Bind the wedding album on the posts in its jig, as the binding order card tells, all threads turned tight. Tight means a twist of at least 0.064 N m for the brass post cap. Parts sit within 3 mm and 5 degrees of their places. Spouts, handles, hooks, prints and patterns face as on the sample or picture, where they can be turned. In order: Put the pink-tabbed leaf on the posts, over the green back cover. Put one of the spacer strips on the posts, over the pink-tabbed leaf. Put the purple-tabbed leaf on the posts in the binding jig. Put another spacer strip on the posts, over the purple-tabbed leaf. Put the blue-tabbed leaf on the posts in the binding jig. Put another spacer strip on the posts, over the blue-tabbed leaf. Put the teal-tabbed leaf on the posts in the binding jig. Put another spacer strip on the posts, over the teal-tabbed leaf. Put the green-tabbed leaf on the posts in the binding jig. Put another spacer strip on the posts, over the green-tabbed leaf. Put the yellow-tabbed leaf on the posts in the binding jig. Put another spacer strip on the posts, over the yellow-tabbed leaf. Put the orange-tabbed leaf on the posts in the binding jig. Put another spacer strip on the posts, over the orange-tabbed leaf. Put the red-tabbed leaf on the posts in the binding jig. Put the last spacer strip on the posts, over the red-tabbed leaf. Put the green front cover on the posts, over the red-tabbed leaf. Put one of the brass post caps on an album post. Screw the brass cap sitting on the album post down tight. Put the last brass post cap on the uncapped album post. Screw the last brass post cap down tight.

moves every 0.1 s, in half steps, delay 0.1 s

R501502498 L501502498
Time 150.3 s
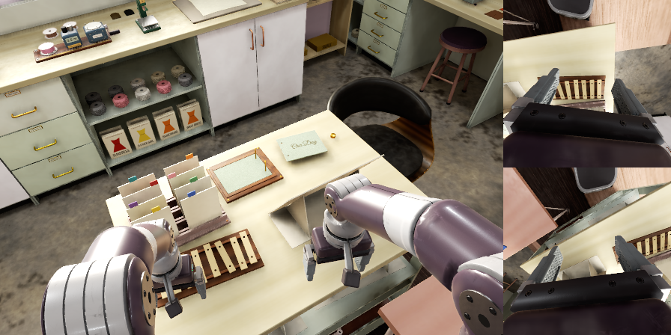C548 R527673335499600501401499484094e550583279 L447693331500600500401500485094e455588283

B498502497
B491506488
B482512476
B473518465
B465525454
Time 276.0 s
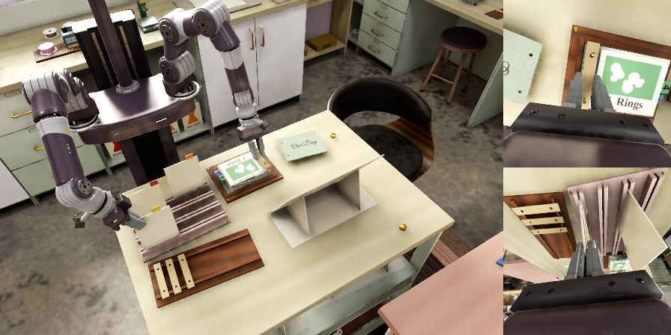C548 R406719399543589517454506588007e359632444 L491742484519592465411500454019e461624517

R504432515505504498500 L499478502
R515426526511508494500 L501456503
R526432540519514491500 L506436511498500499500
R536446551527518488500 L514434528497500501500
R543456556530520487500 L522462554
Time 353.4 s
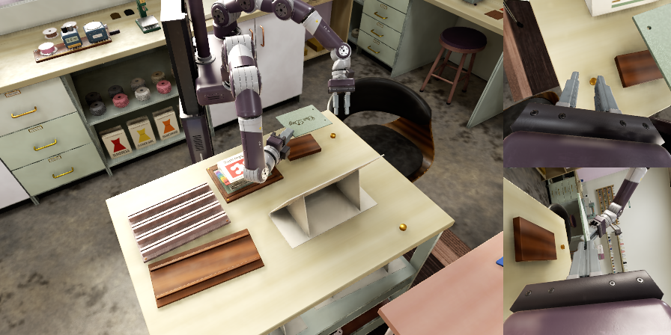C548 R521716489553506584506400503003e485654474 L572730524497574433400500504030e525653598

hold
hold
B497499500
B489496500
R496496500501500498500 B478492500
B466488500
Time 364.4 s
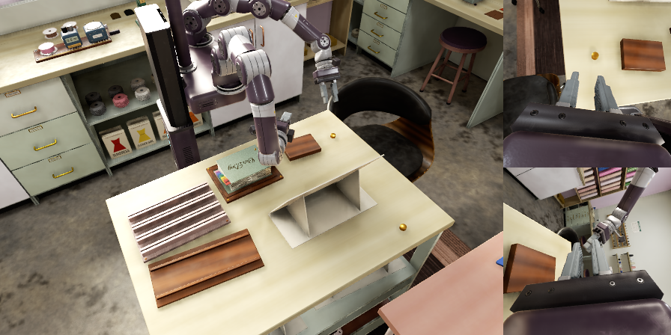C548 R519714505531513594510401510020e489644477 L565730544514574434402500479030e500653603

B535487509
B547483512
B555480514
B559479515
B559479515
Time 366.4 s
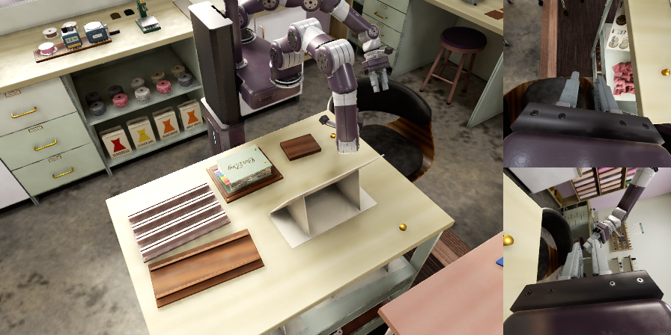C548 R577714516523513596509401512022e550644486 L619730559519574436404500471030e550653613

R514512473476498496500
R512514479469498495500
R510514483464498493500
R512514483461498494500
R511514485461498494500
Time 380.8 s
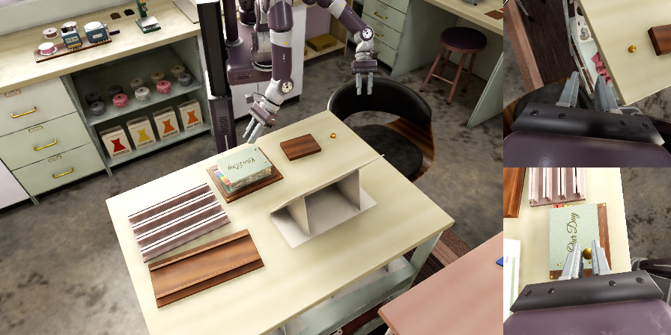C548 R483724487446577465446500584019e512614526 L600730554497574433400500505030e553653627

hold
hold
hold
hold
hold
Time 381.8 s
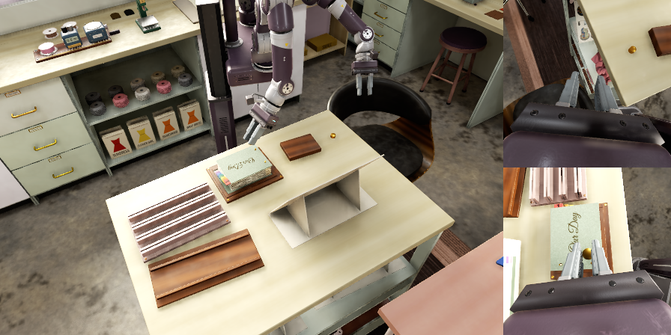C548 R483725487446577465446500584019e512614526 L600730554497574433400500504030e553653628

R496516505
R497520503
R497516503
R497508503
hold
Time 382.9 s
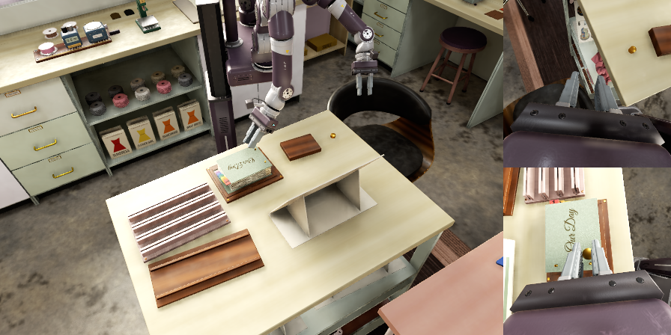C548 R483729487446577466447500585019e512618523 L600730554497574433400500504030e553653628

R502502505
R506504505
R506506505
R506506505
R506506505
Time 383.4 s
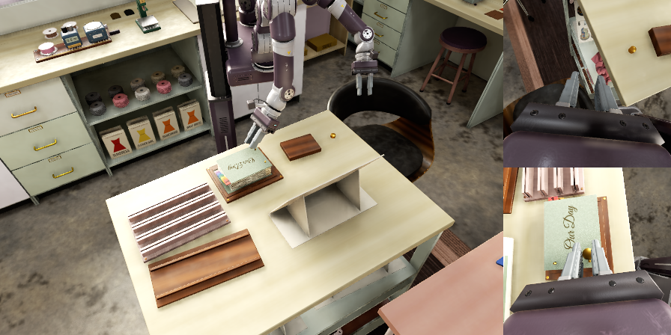C548 R484731488445577466447500585019e513619522 L600730554497574433400500504030e553653628

R506506505
R506506505
R506506505
R505506504
R503506503
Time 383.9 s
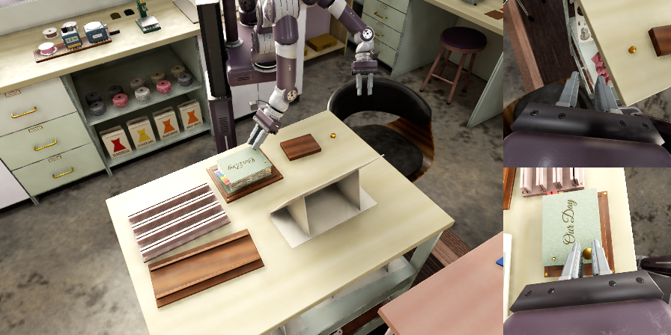C548 R486733489446577466447500585019e515620522 L600730554497574433400500504030e553653628

R500506504
R500504504
R499504502
R497504501
R497506501
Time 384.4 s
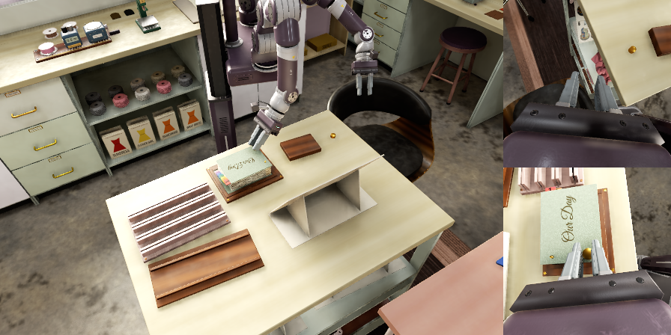C548 R487734489445577466446500584019e516622520 L600730554497574433400500504030e553653628

R497506501
R497498501
hold
hold
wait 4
R499496502
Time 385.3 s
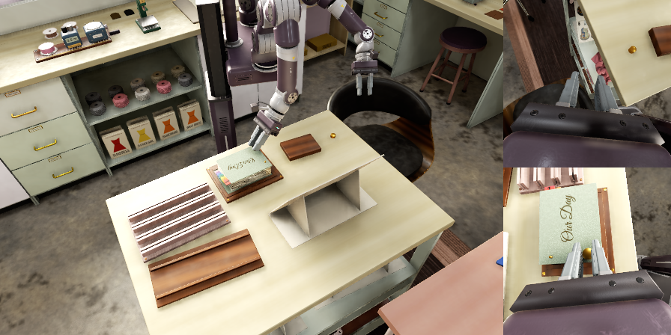C548 R487735489445577466447499584019e516622520 L600730554497574433400500504030e553653628

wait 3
R499498502502500495515
R499500502508500488500
R499502502511498481500
R498504505516500474500
R499504506519500471500
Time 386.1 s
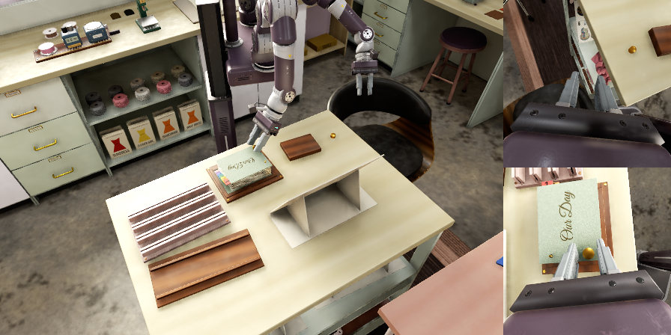C548 R487735489453583470446500584034e511619522 L600730554497574433400500504030e553653628

R501504507520500470500
R502504505520500470500
R502502505520500470500
R502502505518500471500
R502502505516500474500
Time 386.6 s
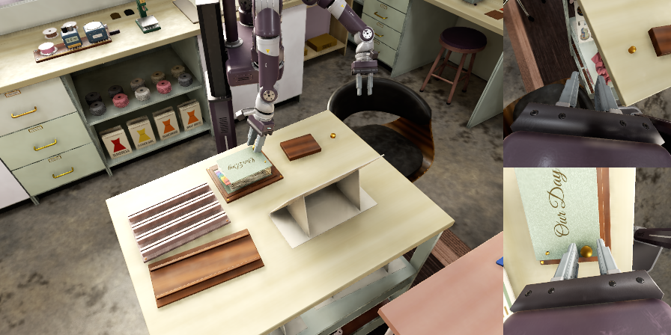C548 R488736490478597487446499584034e500615522 L600730554497574433400500504030e553653628

R502502505515500476500
R504502506519500473500
R507502503516486474500
R508500501509458484500
R503498503503434493500
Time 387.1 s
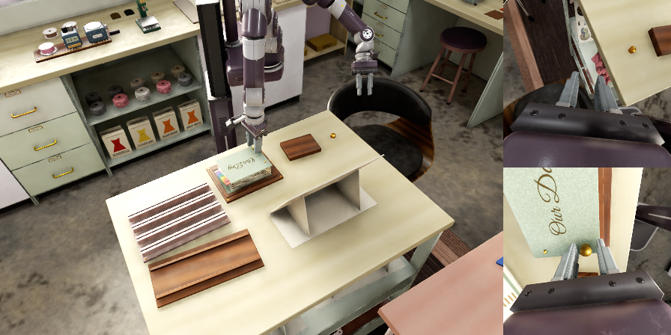C548 R488737490498600499444499583034e494617521 L600730554497574433400500504030e553653628

R501498503501424498500
R499498502500438500500
R499498502500468500500
hold
hold
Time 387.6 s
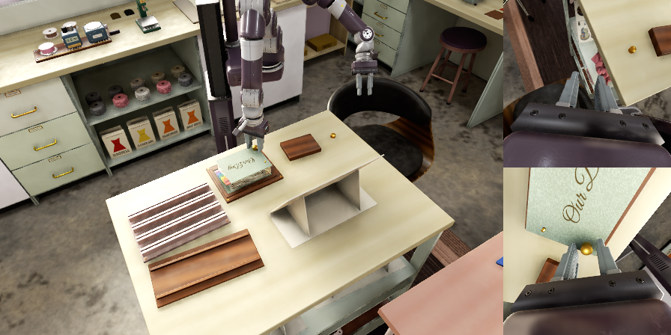C548 R489737490500600501411500545034e494617520 L600730554497574433400500504030e553653628

R499498502498500499479
hold
R501500503500500500500
hold
R501500503500504500500
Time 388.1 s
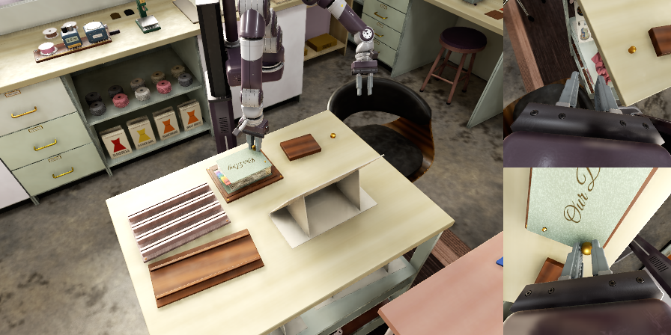C548 R489737490500600500410500545019e494617520 L600730554497574433400500504030e553653628

R501500503500542500500
R501500503500584500490
R499500502500610500500
R499500502500612500500
R499500502501616503500
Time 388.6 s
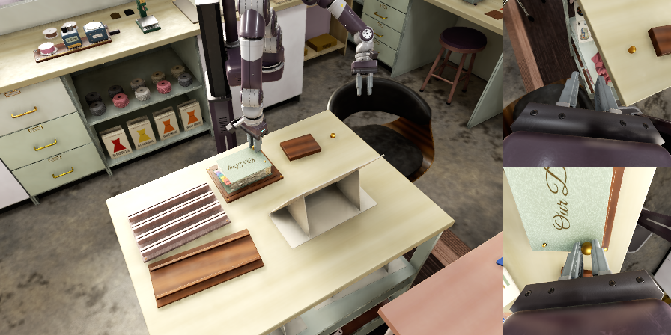C548 R489737490500600500442500582019e494617520 L600730554497574433400500504030e553653628

R499500502501614503500
R501500503502614501500
R501500503500616500500
R499500502500614500500
R499500502502614501500
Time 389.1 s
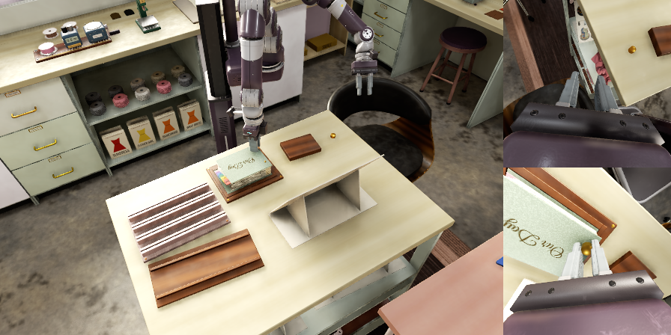C548 R489737490500600500541500591019e494617520 L600730554497574433400500504030e553653628

R499500502502614501500
R499500502500614500500
R499500502499616502500
R499500502501616503500
R499500502502614501500
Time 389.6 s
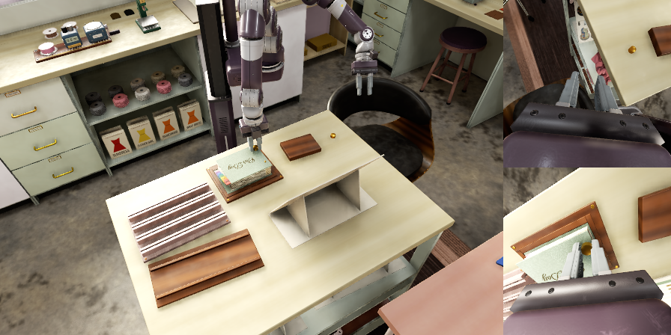C548 R489737490500600500599500512019e494617520 L600730554497574433400500504030e553653628

R499500502500614500500
R499500502499616502500
R499500502501614503500
R499500502501614503500
R499500502501614503500
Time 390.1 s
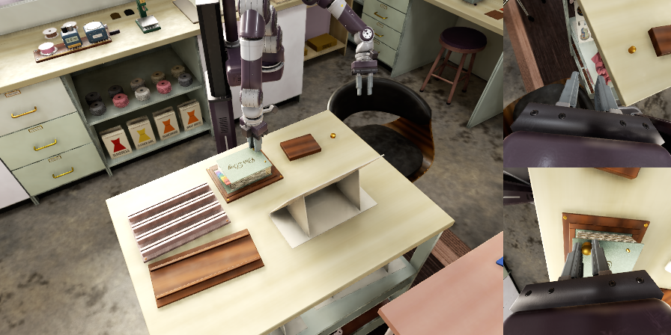C548 R489737490501600500561500421019e494617520 L600730554497574433400500504030e553653628

R499500502501614503500
R499500502500614500500
R499500502500616500500
R499500502502616501500
R499500502501616503500
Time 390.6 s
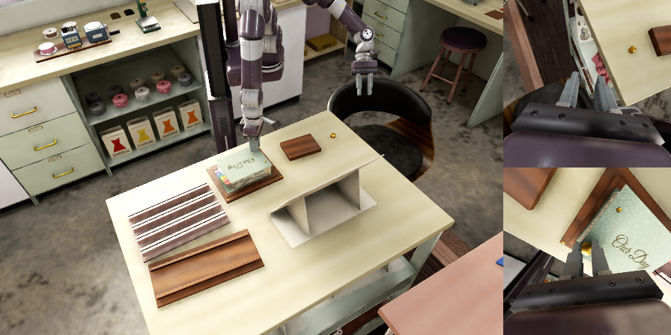C548 R489737490500600500454500411019e494617521 L600730554497574433400500504030e553653628

R499500502501614503500
R499500502499614502500
R499500502499610502500
R499500502500574500500
hold
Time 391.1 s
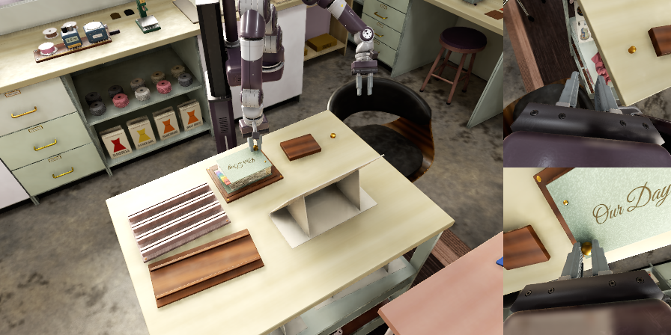C548 R489737490500600500401500483019e494617521 L600730554497574433400500504030e553653628

hold
R499500502499500502500
hold
hold
R499500502500494500515
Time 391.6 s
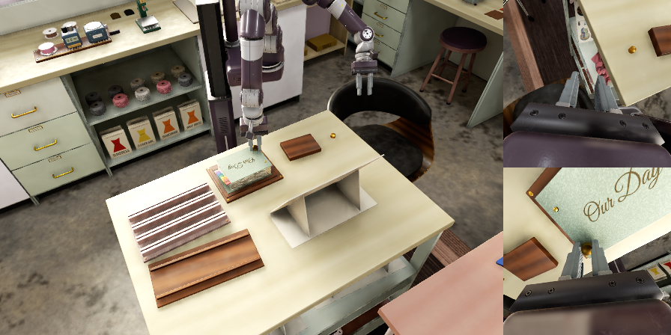C548 R489737490500600500400500496019e494617521 L600730554497574433400500504030e553653628

R499500502500484500500
R499500502500448500500
R499498502500410500500
R499496502498388499500
R499496502499384497500
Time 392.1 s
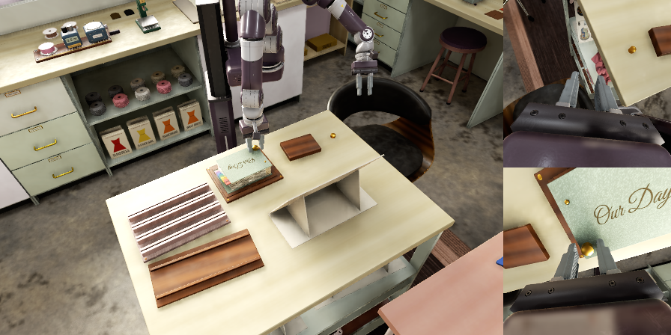C548 R489737490500600501412500452034e494617521 L600730554497574433400500504030e553653628

R499498502501386498500
R497498501500386500500
R499498502498386499500
R499498502499384497500
R499498502501384498500
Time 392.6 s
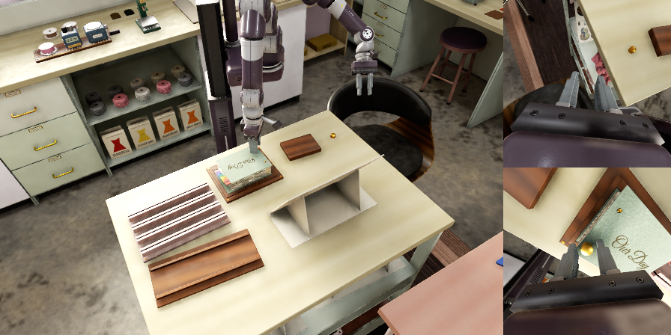C548 R489737490500600500496500400034e494617521 L600730554497574433400500504030e553653628

R499498502501386498500
R499500502501386498500
R499500502500386500500
R499498502498386499500
R499498502499386497500
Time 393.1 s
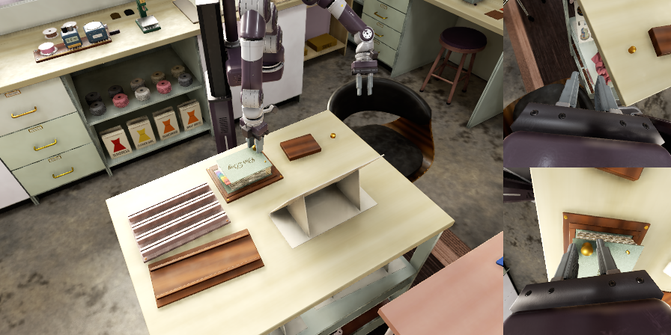C548 R489737490500600500578500437034e494618521 L600730554497574433400500504030e553653628

R498498504501384498500
R499498502500384500500
R499498502500386500500
R499498502501388498500
R499498502501386498500
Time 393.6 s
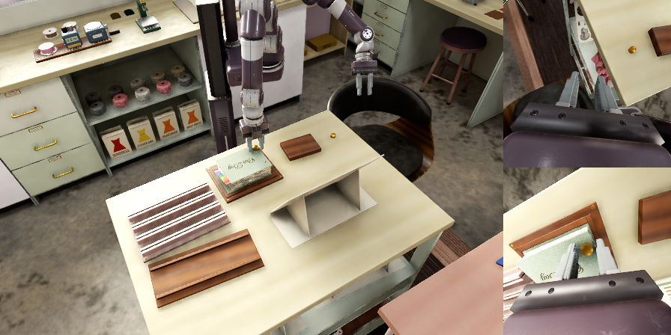C548 R489737490500600500594500535034e494618521 L600730554497574433400500504030e553653628

R499498502499386497500
R499498502498386499500
R497498501498384499500
R499498502500384500500
R499498502501384498500
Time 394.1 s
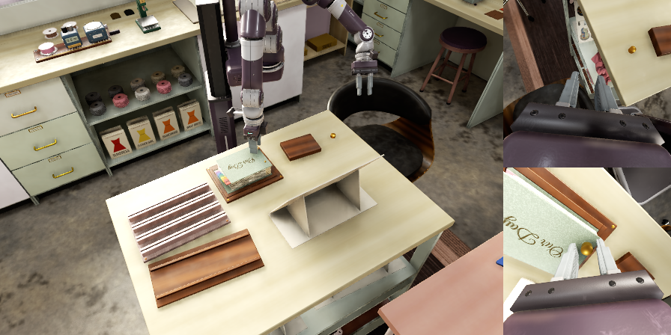C548 R489737490500600500508500600034e494618521 L600730554497574433400500504030e553653628

R499498502501384498500
R497498501499384497500
R499498502498386499500
R498498504498392499500
R498498504500432500500
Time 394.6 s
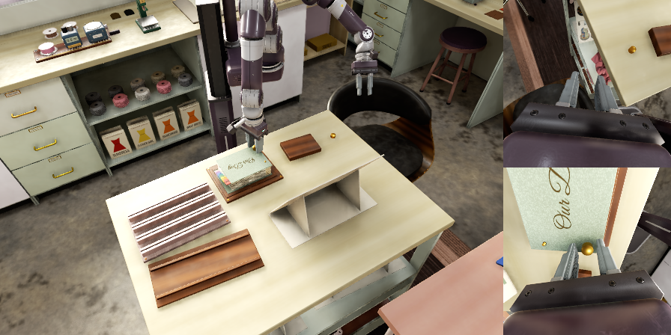C548 R489737490500600500424500565034e494618521 L600730554497574433400500504030e553653628

R499498502
R500498500500496500500
hold
hold
R498500504500504500479
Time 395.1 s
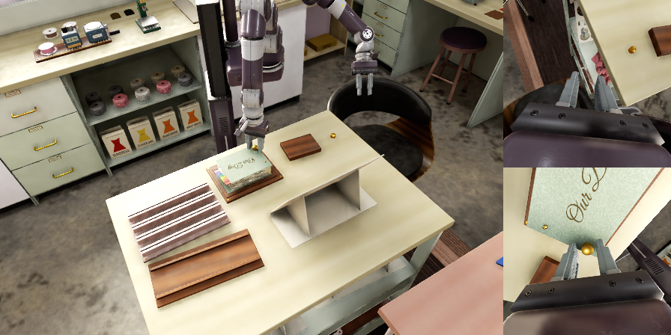C548 R489737490500600500408500539034e494618521 L600730554497574433400500504030e553653628

R498500504500514500500
R499498502500552500500
R499498502500590500500
R499498502500610500500
R499498502499614502500
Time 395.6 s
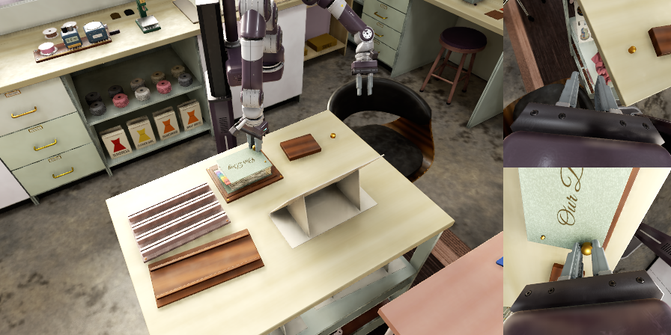C548 R489737490500600501427500569020e494618521 L600730554497574433400500504030e553653628

R499498502499614502490
R499498502499616502500
R499498502500614500500
R499498502502614501500
R499498502502614501500
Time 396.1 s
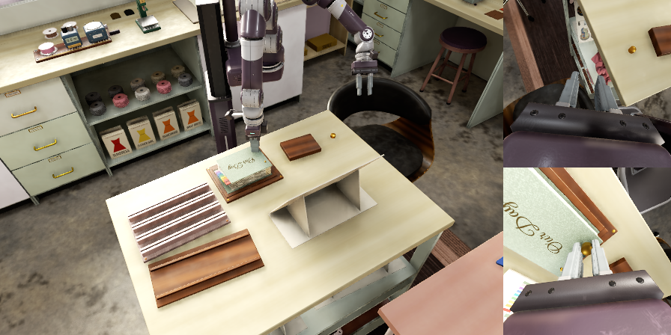C548 R489737490500600500522500598020e494618522 L600730554497574433400500504030e553653628

R499498502501616503500
R498498504501616503500
R499498502500614500500
R499498502500614500500
R499498502499614502500
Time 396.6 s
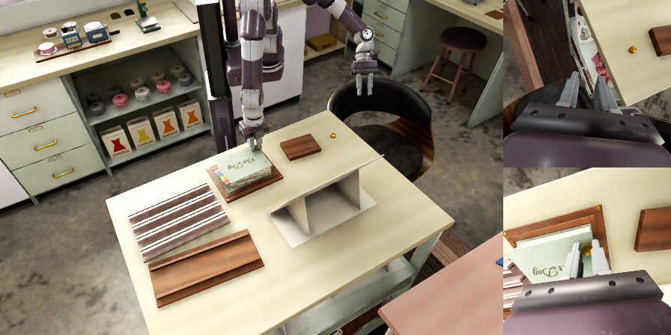C548 R489737490500600500595500531020e494618522 L600730554497574433400500504030e553653628

R499498502499614502500
R499498502501614503500
R499498502502614501500
R499498502501616503500
R499498502499616502500
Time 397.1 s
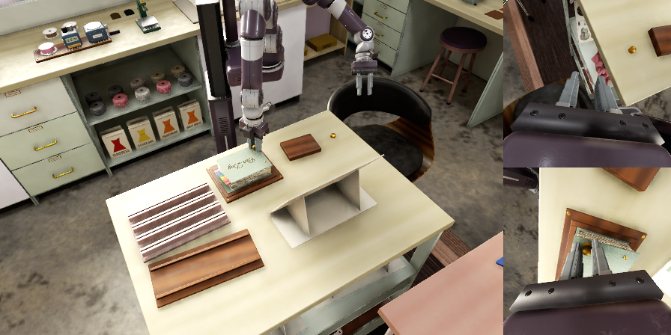C548 R489737490501600500576500434020e494618522 L600730554497574433400500504030e553653628

R499498502499616502500
R499498502501614503500
R499498502501614503500
R499500502500614500500
R499500502500610500500
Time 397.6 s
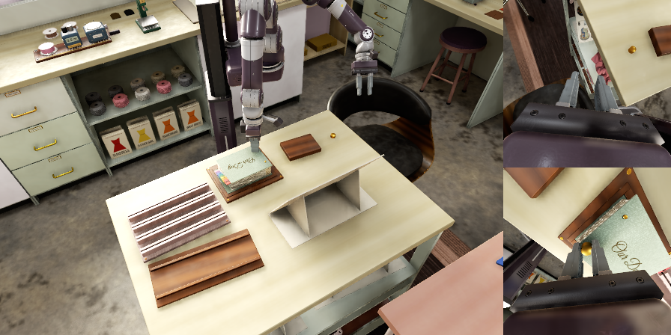C548 R489737490500600500482500402020e494618522 L600730554497574433400500504030e553653628

R499498502502584501500
R499498502502556501500
R499498502500542500500
R499498502500538500500
R499498502500538500500
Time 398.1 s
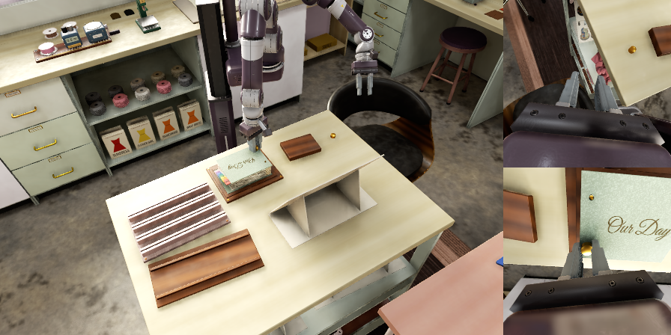C548 R489737490500600500424500436020e494618522 L600730554497574433400500504030e553653628

R499498502500542500500
R499498502502568501500
R499498502502588501500
R499498502500564500500
R498498504500526500500
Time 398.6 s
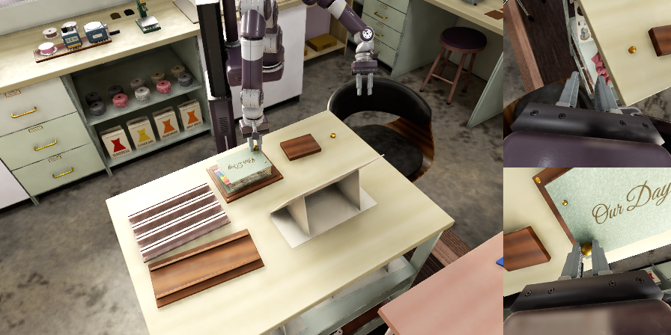C548 R489737490500600500401500484020e494618522 L600730554497574433400500504030e553653628

hold
R499498502
R499498502500500500514
R499498502500496500500
R499498502500486500500
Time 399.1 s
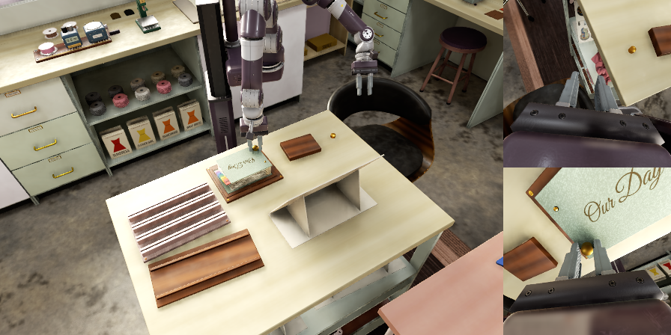C548 R489737490500600500400500495033e494618522 L600730554497574433400500504030e553653628

R499498502500450500500
R499498502500412500500
R499498502501390498500
R499498502501386498500
R498498504499386497500
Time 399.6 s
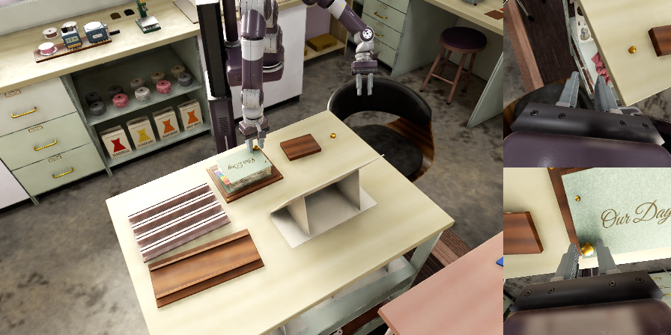C548 R489737490500600500417500444034e494618522 L600730554497574433400500504030e553653628

R499498502499386497500
R499498502501384498500
R499498502500386500500
R499498502498384499500
R499498502499384497500
